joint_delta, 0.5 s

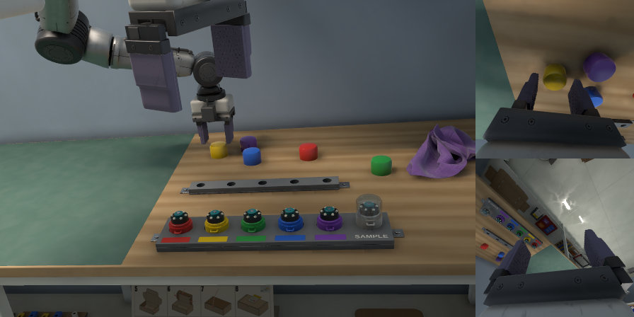R joints 79 11 -83 101 80 -97 89, 446 50 383, 0 0 -100, 0 -100 0, 94. L joints -50 17 46 97 46 -72 70, -11 588 50, 0 0 -100, 92 40 0, 54. Torso joints 551. Base. Camera 752 -289 500, -57 71 -41, 80 58 -11

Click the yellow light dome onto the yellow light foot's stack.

L523501484455489526484500 B500500500
